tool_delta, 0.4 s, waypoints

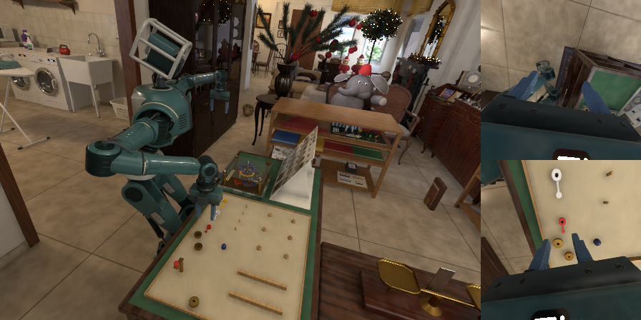R -74 628 717, 1 100 0, 98 -1 -21, 42. L -92 474 1522, 0 100 -1, 95 0 -31, 86. Base. Camera 714, 4 47 88, 100 -9 0

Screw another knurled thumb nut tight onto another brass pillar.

R462485527501500482500 L500500500500500500500 B500500500
